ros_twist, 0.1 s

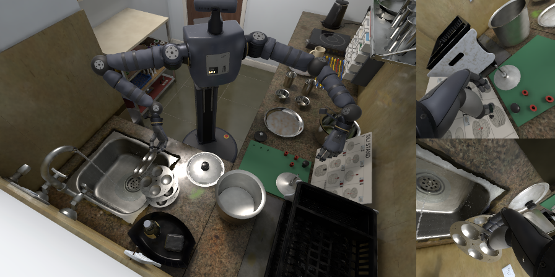R 386 -422 118, 79 -58 -21, 20 56 -80, 0, tips 16 42 123, 21 54 125, 4 51 125, -12 49 120, -27 57 108. L 655 360 194, 0 0 -100, -70 71 0, 34, tips 15 -22 124, 24 -71 125, 6 -71 125, -10 -40 66, -21 -39 59. Base. Camera 1012 -303 1028, -56 16 -81, 26 96 1

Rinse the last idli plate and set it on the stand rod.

right_twist: {linear: {x: 0.030, y: 0.136, z: 0.044}, angular: {x: -0.48, y: -0.22, z: 0.42}}
right_gripper: {position: 0.000}
right_thumb: {thumb_x: 0.000, thumb_y: 0.000, thumb_z: 0.000}
right_index: {index_x: 0.000, index_y: 0.000, index_z: 0.000}
right_middle: {middle_x: 0.000, middle_y: 0.000, middle_z: 0.000}
right_ring: {ring_x: 0.000, ring_y: 0.000, ring_z: 0.000}
right_little: {little_x: 0.000, little_y: 0.000, little_z: 0.000}
left_twist: {linear: {x: 0.000, y: 0.000, z: 0.000}, angular: {x: 0.00, y: 0.00, z: 0.00}}
left_gripper: {position: 0.034}
left_thumb: {thumb_x: 0.000, thumb_y: 0.000, thumb_z: 0.000}
left_index: {index_x: 0.000, index_y: 0.000, index_z: 0.000}
left_middle: {middle_x: 0.000, middle_y: 0.000, middle_z: 0.000}
left_ring: {ring_x: 0.000, ring_y: 0.000, ring_z: 0.000}
left_little: {little_x: 0.000, little_y: 0.000, little_z: 0.000}
cmd_vel: {linear: {x: 0.000, y: 0.000}, angular: {z: 0.00}}
